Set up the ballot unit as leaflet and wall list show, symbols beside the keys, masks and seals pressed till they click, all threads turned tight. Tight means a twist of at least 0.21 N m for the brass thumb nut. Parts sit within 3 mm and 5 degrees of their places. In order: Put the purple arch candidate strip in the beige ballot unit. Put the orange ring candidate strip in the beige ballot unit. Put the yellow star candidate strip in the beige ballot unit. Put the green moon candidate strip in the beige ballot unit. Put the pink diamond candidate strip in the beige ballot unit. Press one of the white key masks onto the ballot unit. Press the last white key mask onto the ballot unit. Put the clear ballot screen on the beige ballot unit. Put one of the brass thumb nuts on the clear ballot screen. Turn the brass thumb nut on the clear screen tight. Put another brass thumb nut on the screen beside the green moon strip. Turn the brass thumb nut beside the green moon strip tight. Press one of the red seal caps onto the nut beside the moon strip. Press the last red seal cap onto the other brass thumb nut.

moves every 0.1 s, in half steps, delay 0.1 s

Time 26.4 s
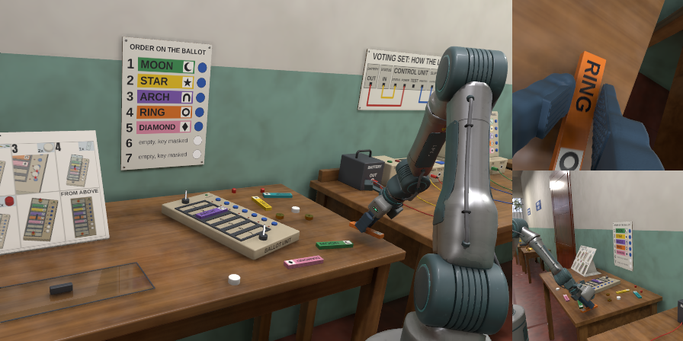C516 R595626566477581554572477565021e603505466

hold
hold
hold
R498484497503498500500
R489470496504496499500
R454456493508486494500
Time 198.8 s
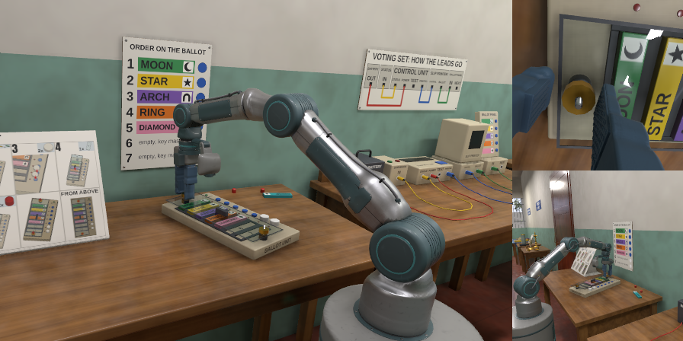C516 R457623576505600494570492429039e525540520

R509496513502382499500
R506496515502384499500
R503496516500386500500
R500498514500402500500
R498498510500422500500
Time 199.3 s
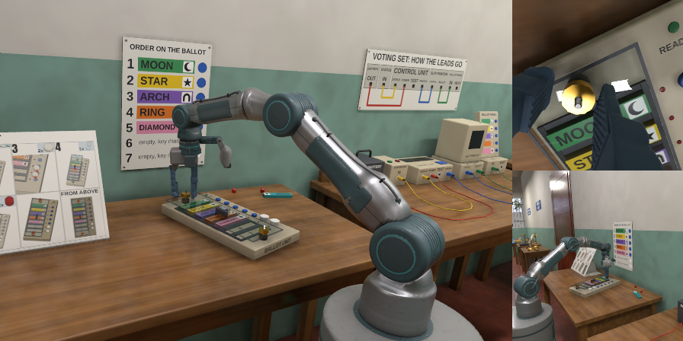C516 R458623580508600502597492523039e525540519

R497498503502452501500
R497498498502476501461
R498496496
hold
hold
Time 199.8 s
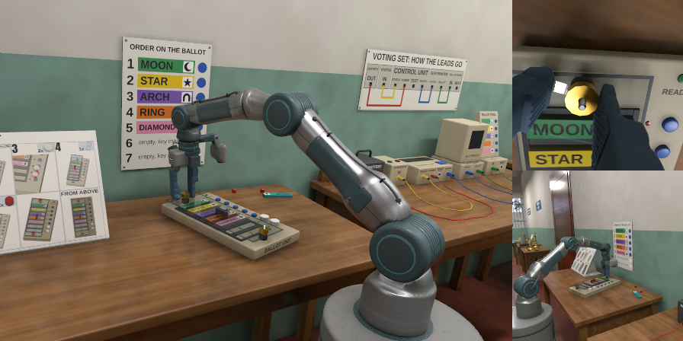C516 R457623581506600505580492559039e525539518

hold
hold
R504496498499504502500
R505498496499528502500
R506498492500556500500
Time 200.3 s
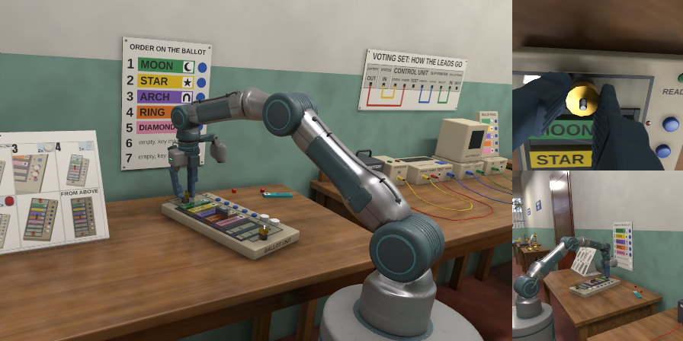C516 R457623581506600505582492557025e525539518

R506498490500588500500
R504498486500606500500
R502496486500616500500
R499496486500618500500
R496496486500620500500
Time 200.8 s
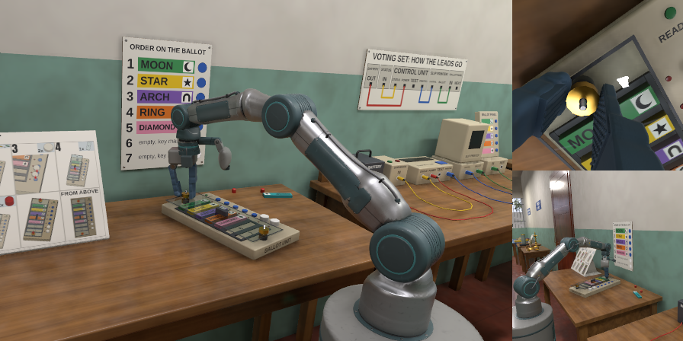C516 R457623579508600499599492487025e524541519

R493496487500618500500
R492496491500618500500
R490496493500618500500
R489496495500620500500
R488496497499620502500
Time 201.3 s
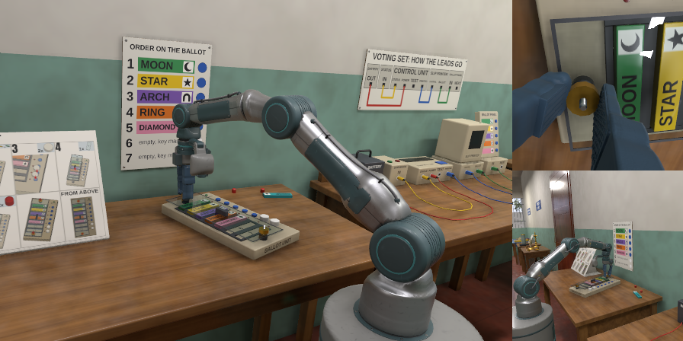C516 R455623576503600492529492405025e525541520

R487496502500618502500
R488496504500618502500
R491496506500618502500
R493496508501618502500
R496496511501618502500
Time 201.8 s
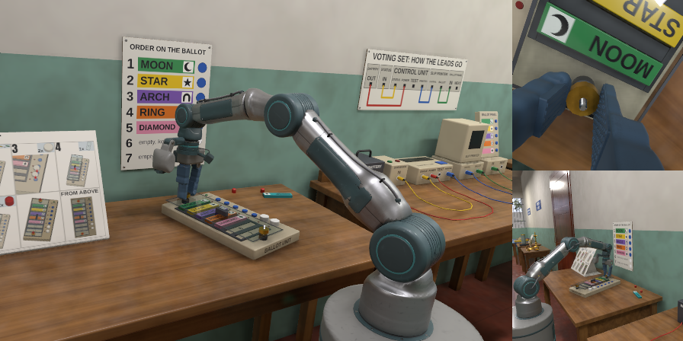C516 R452623576495600493440491420025e526540520

R497496513500620500500
R499496513500620500500
R502496513502618501500
R507496513502618500500
R510496513502618500500
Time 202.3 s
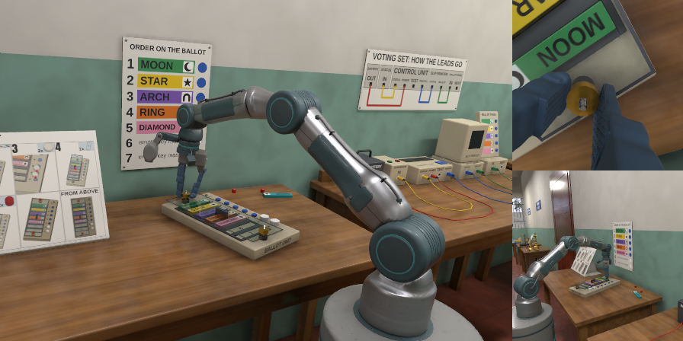C516 R451623580491600500401491511025e527538519

R512496511502620499500
R514496508502620499500
R515496505501618499500
R517496504500614500500
R514496502500600500500
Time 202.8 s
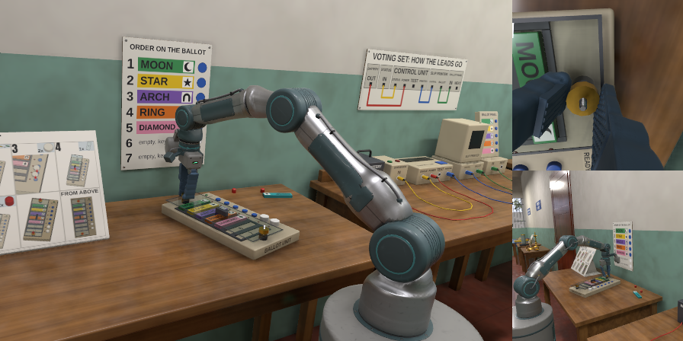C516 R453623582496600507469492595025e527537518

R513496499500578498500
R508496498500546498500
hold
R504496499
hold
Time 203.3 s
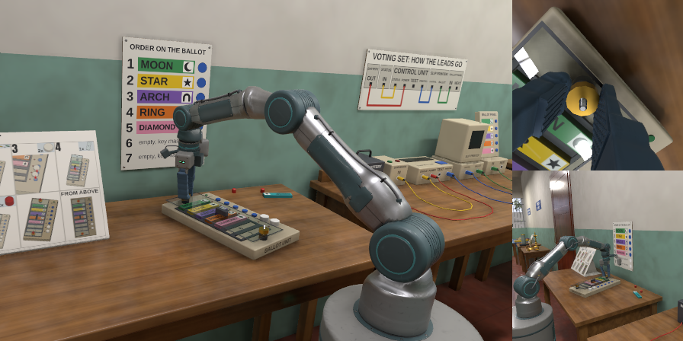C516 R455623582501600507516493598025e526538518

hold
R504496499502500500514
hold
hold
hold
R502498500500498500500
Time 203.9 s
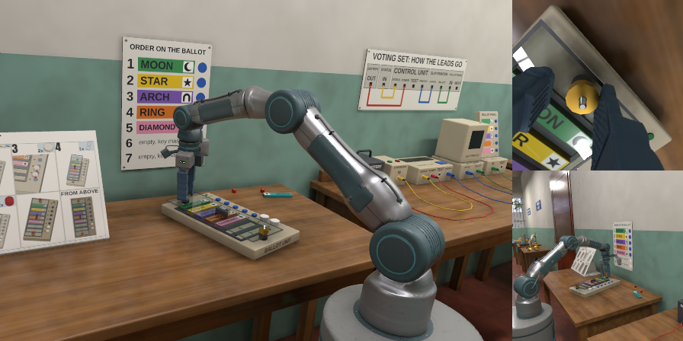C516 R455623583501600508516492598039e526537518

R503498504500494500500
R501498506500480500500
R497498505500456500500
R492496499500426502500
R488496494500402502500
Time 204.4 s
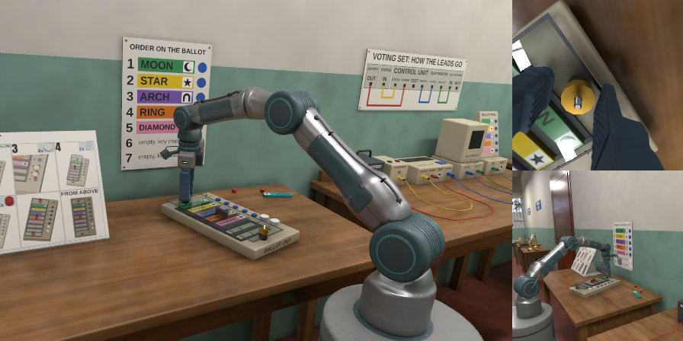C516 R454623584499600508495492600039e526538518

R487496492500388500500
R486498491500384500500
R489498487499382502500
R494496486499382501500
R497494482498382501500
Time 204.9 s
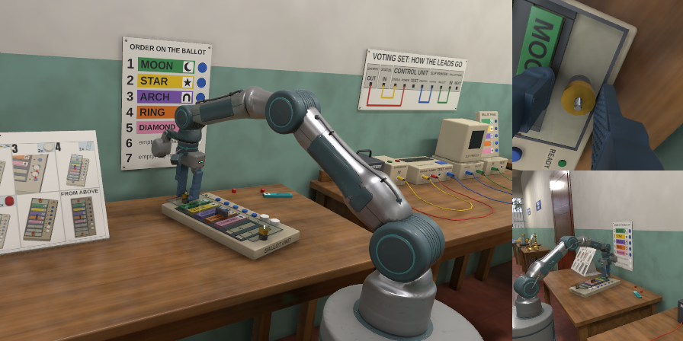C516 R450623581492600503409491541039e526538518

R499496483500384500500
R502498481500384500500
R506498482498382500500
R509496483498382500500
R514496486500382500500
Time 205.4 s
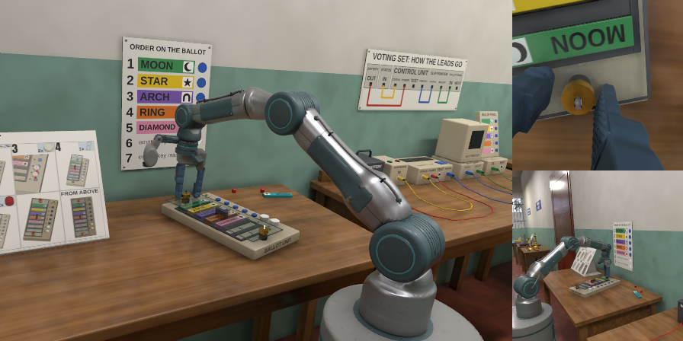C516 R450623577492600496412491452039e526539519

R516496487500382500500
R517498489499382499500
R519498493499384498500
R520498497500384500500
R520496499498382500500
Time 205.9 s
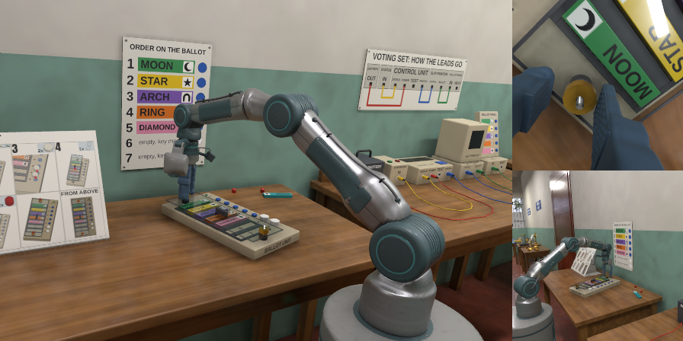C516 R454623575499600492495492400039e525540520

R520496503500382500500
R517498507501382498500
R515496510500384500500
R513496513500384500500
R511498514500384500500
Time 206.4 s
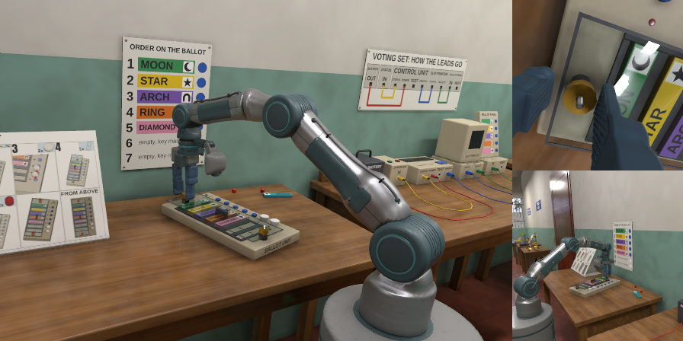C516 R458623577506600495588492454039e525540520

R507496514502382499500
R504496515502382499500
R501496514502392500500
R498498512500410500500
R498498506500438500500
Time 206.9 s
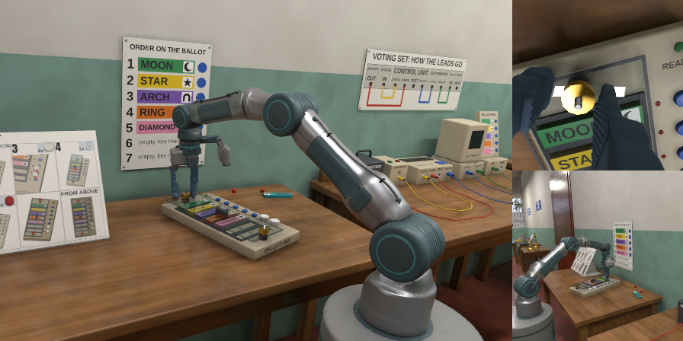C516 R458623581507600503589492545039e525539519

R497498501500466500500
R498498496502486501461
R498498496
hold
hold
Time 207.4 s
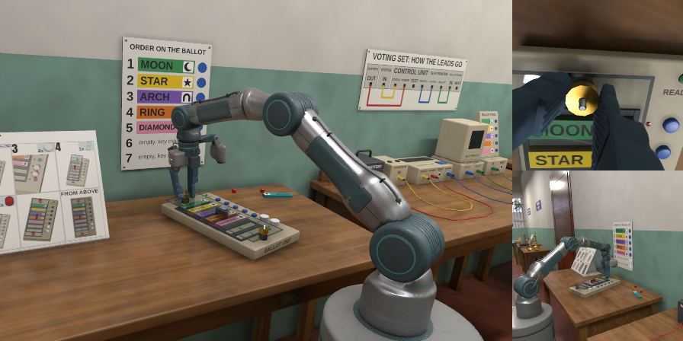C516 R457624581506600505580492559025e525539518

hold
R503496500
R504496498500516500500
R505496496500540500500
R506496492499570502500
R504496489499596502500
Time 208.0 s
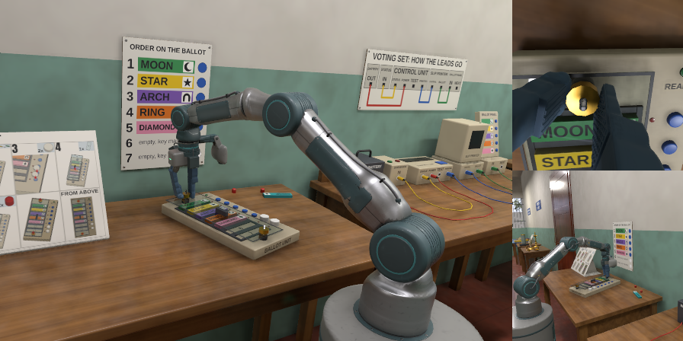C516 R457624580507600504590492544025e525540518

R503496486500610500500
R501496486500614500500
R498496486500616500500
R496496489500616500500
R493496490500616500500
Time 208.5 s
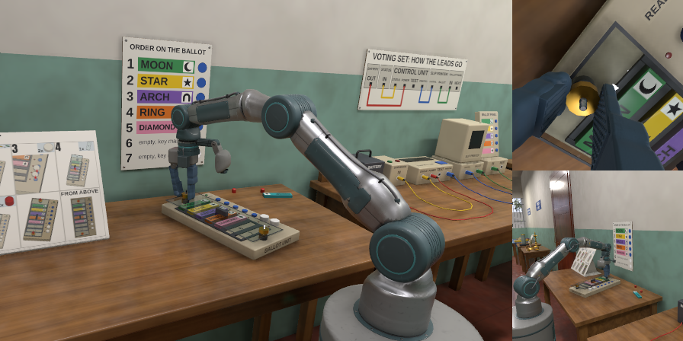C516 R457624577507600496587492451025e524541520

R491496491500614500500
R490496493500614500500
R490496496500614500500
R490496498499616502500
R490496500500616502500
